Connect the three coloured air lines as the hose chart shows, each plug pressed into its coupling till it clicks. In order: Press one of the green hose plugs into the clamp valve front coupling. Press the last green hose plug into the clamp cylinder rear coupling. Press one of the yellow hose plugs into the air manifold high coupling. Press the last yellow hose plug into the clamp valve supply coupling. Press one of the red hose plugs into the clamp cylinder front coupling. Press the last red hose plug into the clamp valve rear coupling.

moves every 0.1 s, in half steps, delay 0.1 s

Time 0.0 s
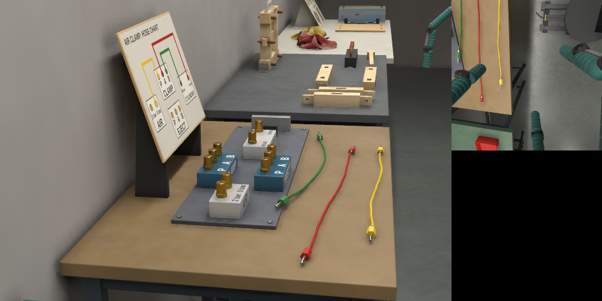C517 R628577638487599506583507555128e692481637

hold
B504500500
B515500500
B529500500
B542500500
B552500501
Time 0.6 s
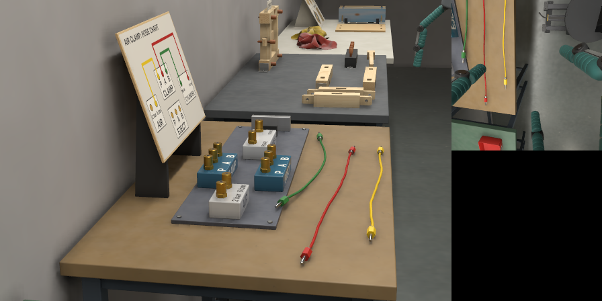C517 R618576640486599506583508555128e681481639

B558500501
B560500501
B558500500
B552500500
B542500500
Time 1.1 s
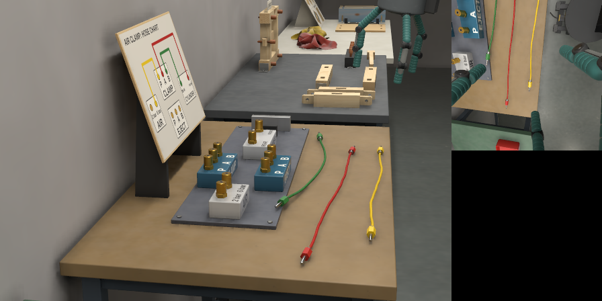C517 R586577646487599506583507555128e650481645

B530500501
B516500501
hold
hold
hold
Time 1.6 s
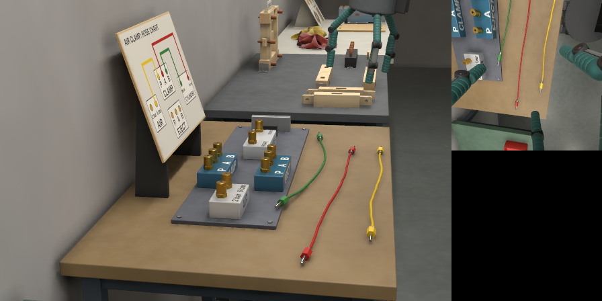C517 R578577647487599506583507555128e642481646

hold
hold
hold
hold
hold
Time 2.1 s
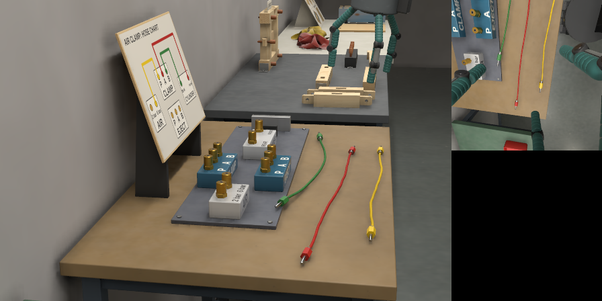C517 R578577647487599506583507555128e642481646

R500504500
R500512500e500512500
R500524500e500526500
R500536500e500538500
R500548500e498542499
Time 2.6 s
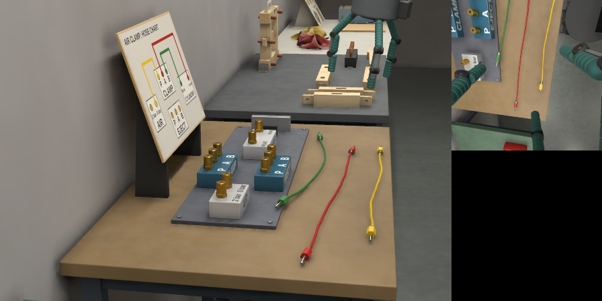C517 R578582647487599506583507555128e642486646

R500554500e496544500
R500548500e497542501
R500540500e500542500
R500538500e501542498
R500540500e500540500
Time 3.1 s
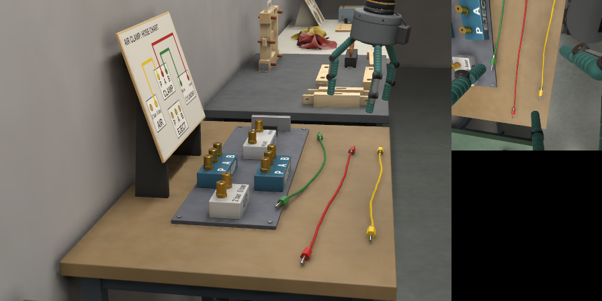C517 R578595647487599506583507555128e642498646

R500540500e500540500
R500540500e500540500
R500538500e500540500
R500540500e500540500
R500538500e500540500
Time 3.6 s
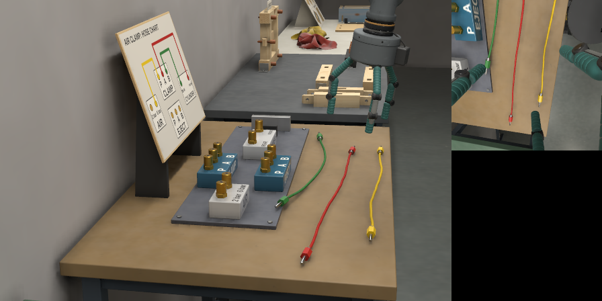C517 R578606647487599506583507555128e642509646

R500540500e500540500
R500536500e502540501
R500530500e504540502
R500516500e504528500
R500506500
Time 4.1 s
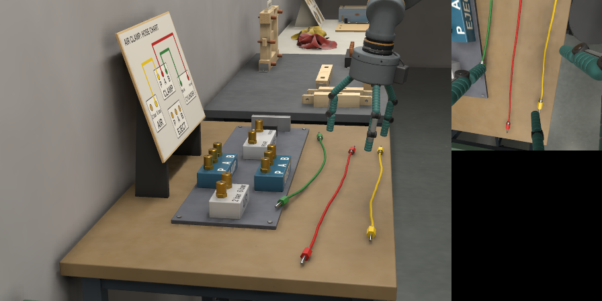C517 R578614647487599506583507555128e642519646

hold
hold
hold
hold
R496504500498514508460
R488506501495528515460
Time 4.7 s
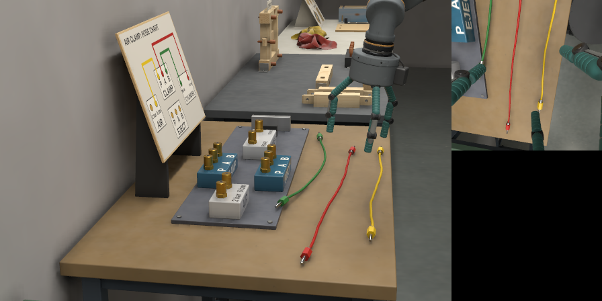C517 R578614647486599506584508554128e643519646

R486508502492540521460
R480510504488546523460
R479512503484552523460
R476512504481556524460
R474512503477556524460
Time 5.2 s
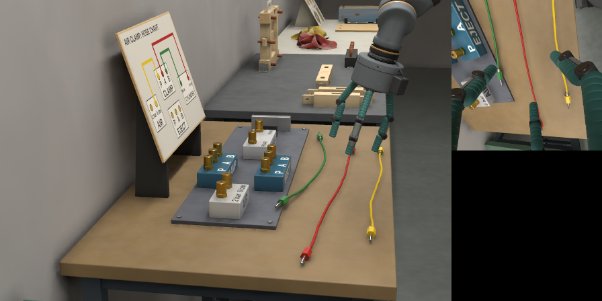C517 R573617648470595505595529513091e647518645

R474512503472556524460
R473512504469556522460
R473512504466554519468
R472512502463552515500
R472512502460552513500e483508507
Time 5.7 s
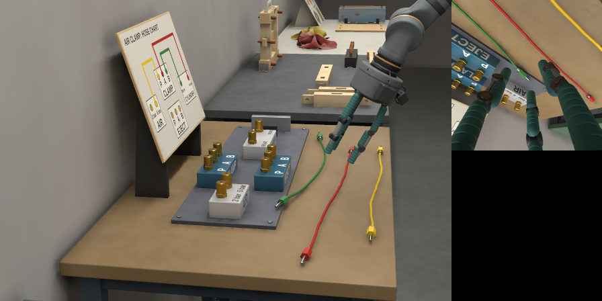C517 R566620649453588500579542454045e646519647

R473512504460550509500e483512507
R475510505461548507500
R471510504457546505500
R471510504453546504500
R471510504451546500500
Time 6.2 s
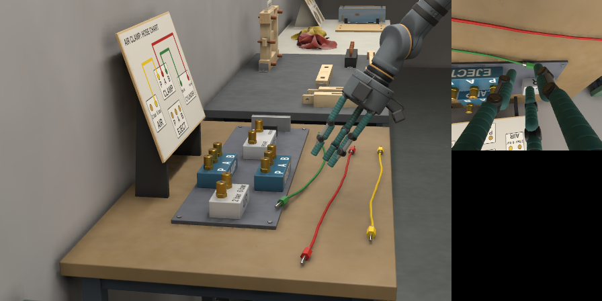C517 R558624650445583490544519412036e641524650

R471512504450546497500
R471512504449544495500
R473512504450542493500
R475514505450542488500
R475516505447540485500
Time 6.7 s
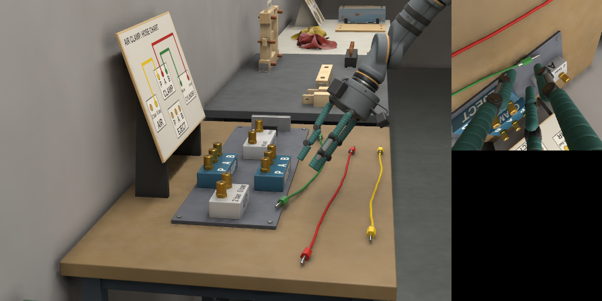C517 R551627651442578476502472404036e631528657

R476518504446538482500
R480518504448536479500
R483518503453532479500
R485518504455530478500
R487520503462526479500
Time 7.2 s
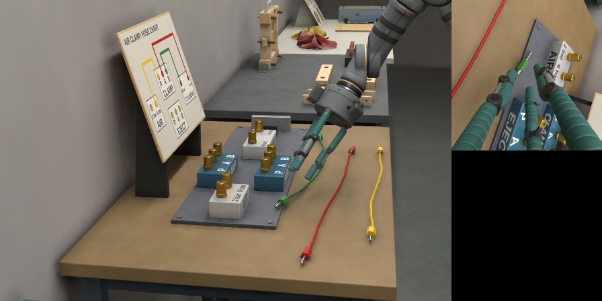C517 R545632652446574459463436433036e617533667

R490518502469518482500
R496512500481510488500
R498504499
hold
hold
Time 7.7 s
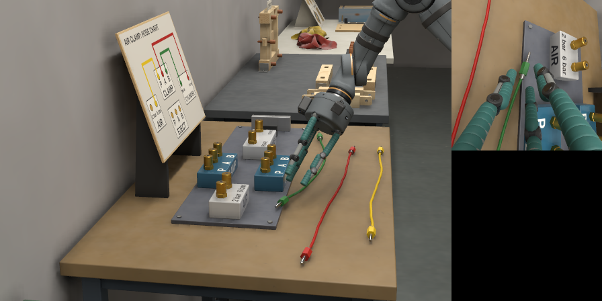C517 R543635652450571452448430451036e612535672

R482514487495486511500
R463530475488472519500
R462540472488472519500
R472538475491478518500
R487528482495486511500
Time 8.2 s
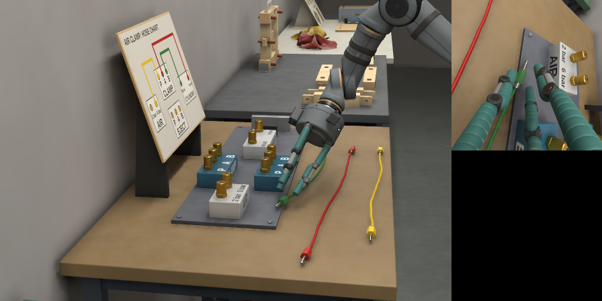C517 R536642647452562438465422448036e600548678

R494518490498496504464
R497512496499500502500
R500510500
hold
R503506495
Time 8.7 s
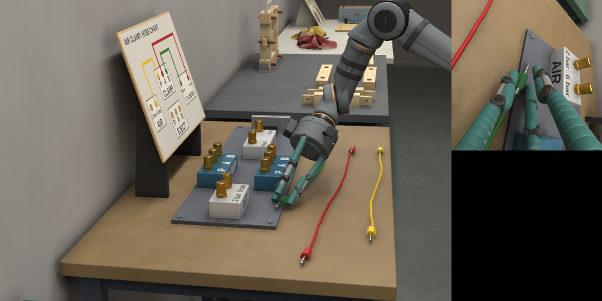C517 R535645646451559436470419449023e598552679

hold
hold
hold
hold
hold
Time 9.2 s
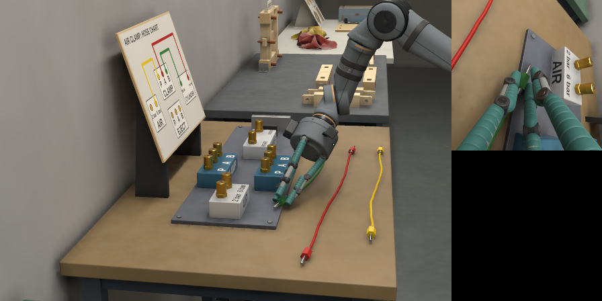C517 R535645646451559436470419449021e598552679

hold
hold
hold
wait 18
R500472500504498502500
R499440506508496506500
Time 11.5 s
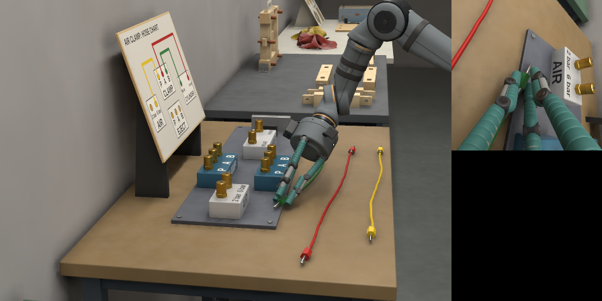C517 R535643646451559436471420448020e599550678

R497424514523488516500
R496426521536480527500
R493430528543474530500
R489434539547470530500
R486440551550468529500
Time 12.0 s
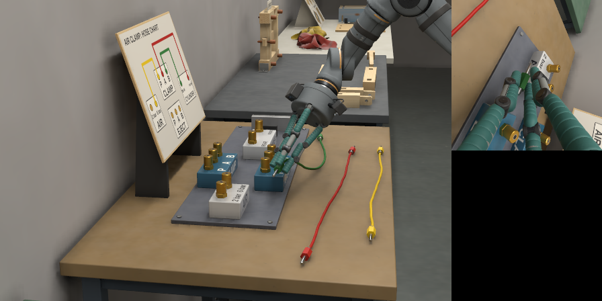C517 R534624652448567447501439421020e611535671

R483448556550470529500
R479458564551468528500
R477464569552468526500
R473472572553468524500
R472480573554466522500
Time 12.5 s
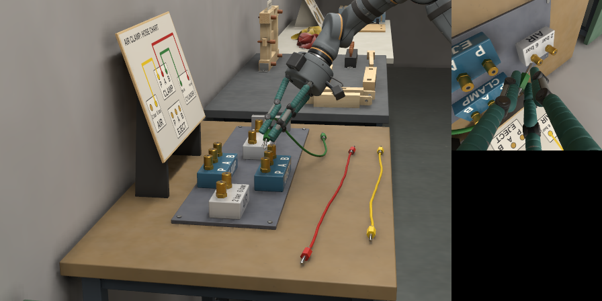C517 R528613670443574465538487409020e616530671

R470486574553466520500
R467490575554466518500
R464496576555466516500
R461502574554466513500
R456508574555466512500e472528515
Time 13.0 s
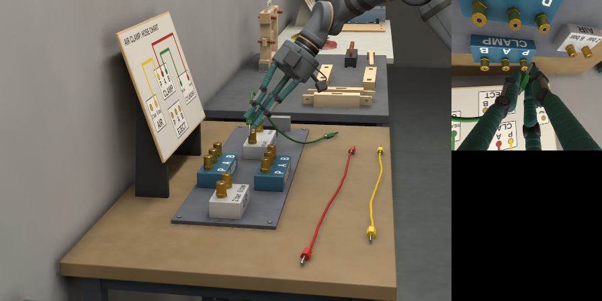C517 R518611690439578484565537433020e611533675

R455512572555466510500
R454516562554468509500
R451520554548472506500
R448524541540478504500
R453524528530482504500
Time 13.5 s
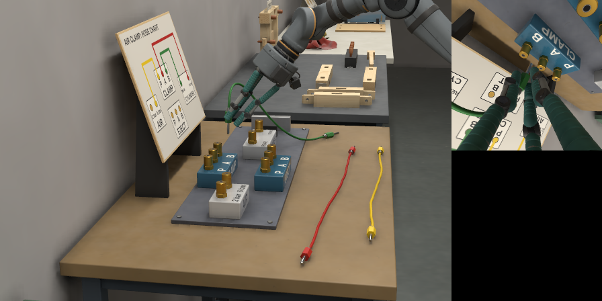C517 R505616706437577502575562477020e602541679

R471514513517490502500
hold
R501500498
hold
hold
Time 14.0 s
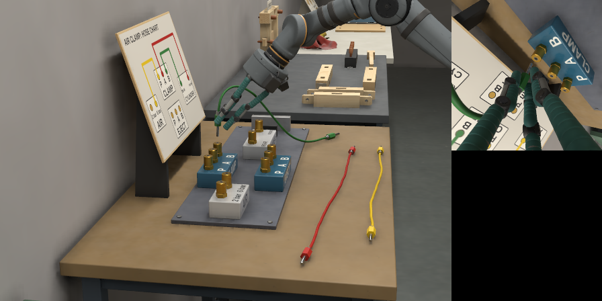C517 R501617708436576505575564486020e599543679

hold
hold
hold
hold
hold
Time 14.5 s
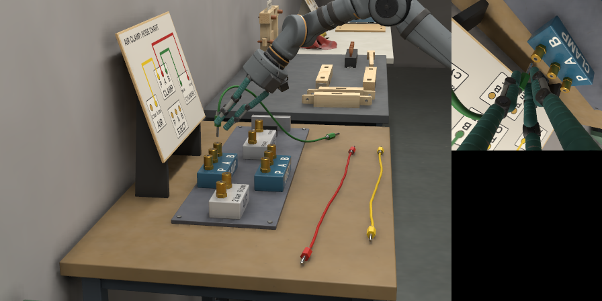C517 R501618708436576504575564485020e599543679

hold
hold
hold
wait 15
R498508499496498494500
R496516500492498489500
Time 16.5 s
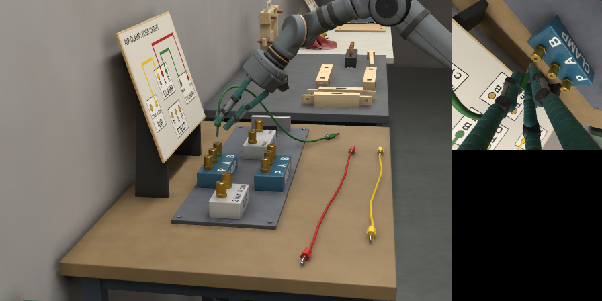C517 R501618708437578503576563485020e598544680

R496518500496498491500
R500516500
R502516496
R503518499
R500514500498500499500
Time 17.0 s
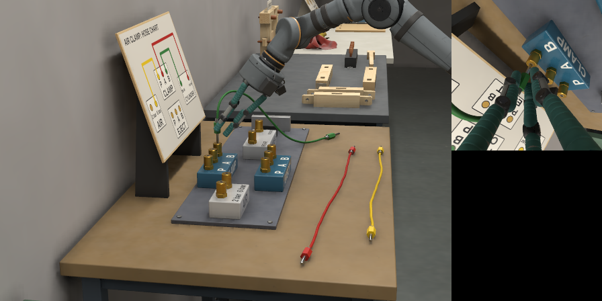C517 R501623708440580501579560485020e595546681

hold
hold
hold
R500518500
R500536500
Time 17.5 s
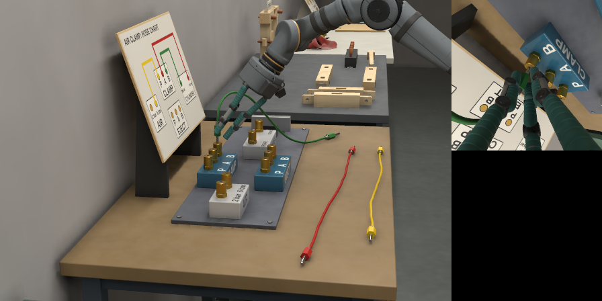C517 R501624708440580501579559484020e595546682

R500550500
R501552498
R501548498
R503530499
R503514499
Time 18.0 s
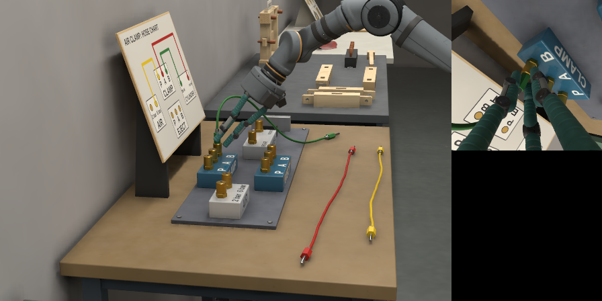C517 R501629708438578501577562485020e594550682

R503498499
R503494499
hold
hold
hold
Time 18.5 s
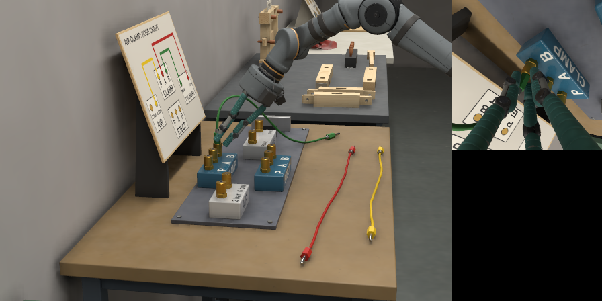C517 R501629708440580501579559484020e594548682

hold
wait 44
R500498500
R500500500500500500517
hold
hold
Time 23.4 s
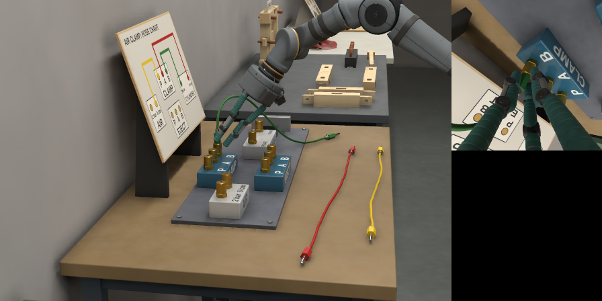C517 R501629708441580501579559484022e594548682

hold
hold
hold
R503498499
R519480503
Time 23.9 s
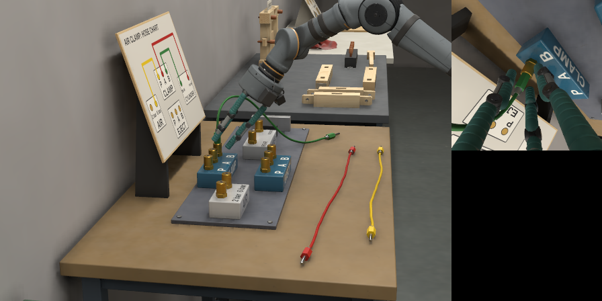C517 R501629708440580501579559484037e594548682

R538460508
R557446520506498496500
R571446533515494487500
R577456547523492476500
R581466561532488467500
